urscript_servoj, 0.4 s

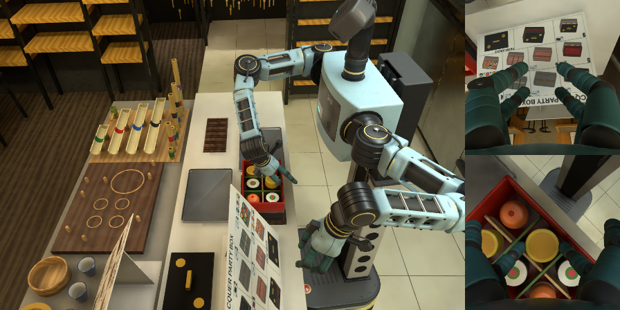R joints 92 -1 -109 91 -66 89 140, 284 24 928, -38 -28 -88, -60 80 0, 112, tips 18 -79 125, 19 80 124, -19 29 132, -19 -31 132. L joints 91 124 -69 122 -72 89 71, 298 481 1120, 32 -12 -94, 35 94 0, 34, tips 19 25 131, 19 -25 131, -19 -25 131, -19 25 131. Torso joints 731. Base. Camera 490 948 1898, -5 -73 -68, -99 11 -5
servoj([1.6071, -0.0199, -1.8982, 1.5831, -1.1446, 1.5458, 2.4450]) # right
rq_move(0) # right
set_thumb([0.018, -0.079, 0.125]) # right
set_index([0.019, 0.080, 0.124]) # right
set_middle([-0.019, 0.029, 0.132]) # right
set_ring([-0.019, -0.031, 0.132]) # right
servoj([1.5809, 2.1665, -1.2033, 2.1365, -1.2491, 1.5568, 1.2376]) # left
rq_move(178) # left
set_thumb([0.019, 0.025, 0.131]) # left
set_index([0.019, -0.025, 0.131]) # left
set_middle([-0.019, -0.025, 0.131]) # left
set_ring([-0.019, 0.025, 0.131]) # left
set_torso([0.731])
set_base([0.000, 0.000, 0.0000])

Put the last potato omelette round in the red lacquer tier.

servoj([1.5736, -0.0296, -1.9282, 1.5643, -1.1743, 1.5088, 2.4411]) # right
set_index([0.019, 0.079, 0.125]) # right
set_middle([-0.019, 0.024, 0.131]) # right
set_ring([-0.019, -0.026, 0.131]) # right
